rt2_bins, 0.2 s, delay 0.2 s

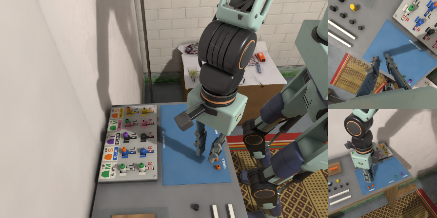R 371 290 46, 1 0 -100, 86 -51 1, 20. Base. Camera 416 611 514, 11 -69 -72, -99 -13 -4

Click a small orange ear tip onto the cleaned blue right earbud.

0 127 128 125 128 128 131 217 128 128 128
